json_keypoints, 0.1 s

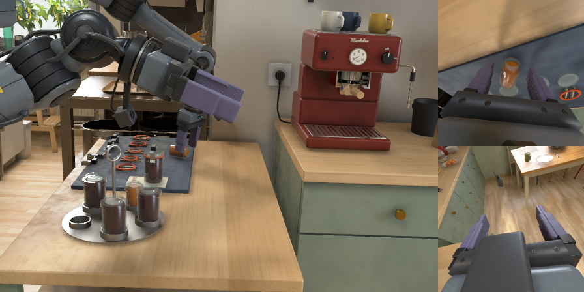R 527 -291 1172, 93 -9 -36, -10 -100 1, 94. L 430 572 858, -17 10 -98, -51 -86 0, 64. Base. Camera 494 -961 1302, 3 96 -28, 100 -1 4
{"right": {"points": [415.2, -280.1, 1215.3, 532.2, -234.6, 1171.8, 521.0, -348.0, 1172.4]}, "left": {"points": [450.3, 560.3, 975.8, 409.1, 535.5, 858.0, 451.9, 608.2, 857.9]}, "base": [0.0, 0.0, 0.000]}

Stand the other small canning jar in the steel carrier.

{"right": {"points": [415.0, -280.1, 1215.2, 532.0, -234.6, 1171.8, 520.9, -348.0, 1172.4]}, "left": {"points": [447.2, 561.6, 958.4, 406.3, 536.7, 840.6, 449.1, 609.4, 840.6]}, "base": [-0.1, 0.0, 0.000]}
